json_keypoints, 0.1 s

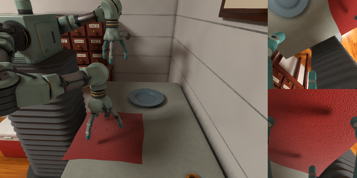R 427 -298 46, -1 0 -100, -100 -2 1, 142, tips 0 -82 147, 71 41 147, -71 41 147. L 451 -34 268, 0 0 -100, 0 -100 0, 141, tips 0 105 132, 56 -33 151, -56 -33 151. Camera 584 -812 500, -3 88 -47, 100 4 1
{"right": {"points": [427.5, -297.4, 166.1, 508.0, -296.3, 45.6, 345.9, -298.9, 46.5], "thumb": [0.0, -81.9, 146.9], "index": [71.1, 41.4, 146.5], "middle": [-71.1, 41.1, 146.5]}, "left": {"points": [451.7, -33.8, 388.0, 451.6, -114.2, 267.9, 451.2, 46.8, 268.1], "thumb": [0.0, 105.4, 131.9], "index": [56.4, -32.6, 150.8], "middle": [-56.4, -32.6, 150.8]}}

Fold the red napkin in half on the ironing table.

{"right": {"points": [427.3, -297.3, 165.8, 507.7, -296.1, 45.4, 345.6, -298.8, 46.2], "thumb": [0.0, -81.8, 147.0], "index": [70.4, 41.3, 146.7], "middle": [-70.8, 41.6, 146.6]}, "left": {"points": [451.6, -33.7, 387.9, 451.5, -104.4, 268.0, 451.2, 37.1, 267.9], "thumb": [0.0, 111.8, 125.8], "index": [38.5, -22.7, 152.2], "middle": [-38.5, -22.7, 152.2]}}
